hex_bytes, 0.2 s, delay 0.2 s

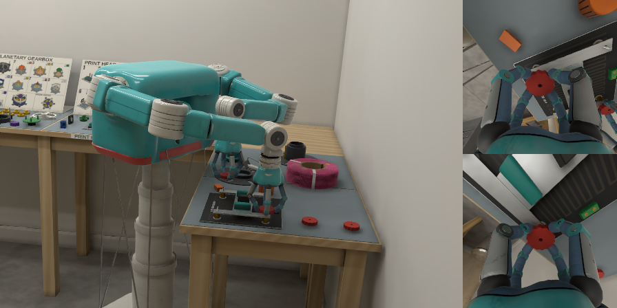R 135 560 1402, 1 100 0, 100 -1 -2, 39, tips 0 -24 123, 27 0 122, 0 28 123, -26 0 123. L 20 527 1588, 2 100 0, 95 -2 31, 39, tips 0 26 122, 26 0 123, 0 -26 123, -26 0 122. Base. Camera 1471, 2 28 96, 100 -6 0

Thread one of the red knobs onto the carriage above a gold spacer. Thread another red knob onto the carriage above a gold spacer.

800800800800800800CE78008008008008008008008008008008008007F87F9816800800800CF8800800800800800800800800800800800800800800800
